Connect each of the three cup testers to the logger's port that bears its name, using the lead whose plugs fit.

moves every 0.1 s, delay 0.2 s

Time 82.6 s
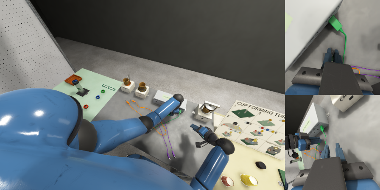C551 R594679317481569570565562456023e552656218 L566697351504600497517496402012e501634302

L528498478484481489500
L527498478483482489500
L526496480483482488500
L526494482483482488500
L526491485482483488500
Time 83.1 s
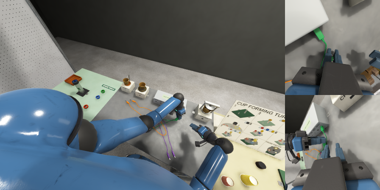C551 R594680318480568570564563457023e552656219 L581693338531591473546461420012e502633303

L525489486482484488500
L524488488482485489500
L521489489483487490500
L515491493487491492500
L509494495492495495500
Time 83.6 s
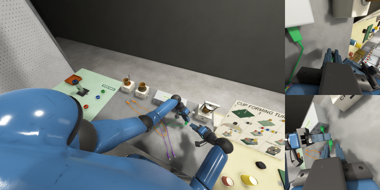C551 R594680318480568570564563457023e553656219 L594688331556572459554431452012e501634303

L504496498496498498500
L501499499
hold
hold
hold
